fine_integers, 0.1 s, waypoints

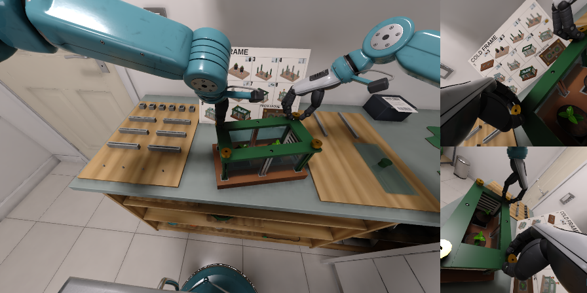R 588 -189 976, 0 -1 -100, 30 95 -1, 18, tips 16 28 124, 23 58 124, 6 63 125. L 533 43 975, 0 0 -100, -100 -7 0, 18, tips 16 -31 124, 24 -64 125, 6 -64 125. Base. Head 6 49. Camera 190 8 1256, 66 7 -75, 10 -100 0
58835,-18900,97605,-4736,-31036,177,1790,1551,2777,12361,2348,5793,12427,621,6341,12518,53329,4288,97523,22927,-21471,-51,1809,1606,-3064,12410,2384,-6375,12548,629,-6371,12482,0,0,0,1000,8509

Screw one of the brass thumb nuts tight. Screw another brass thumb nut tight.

58888,-18940,97646,-13623,-28343,-22,85,1643,3995,12100,2281,5508,12316,621,5441,12218,53316,4359,97458,15586,-27187,80,309,1606,-4364,12010,2261,-5587,12347,628,-5802,12347,-2,-14,1,1016,8483
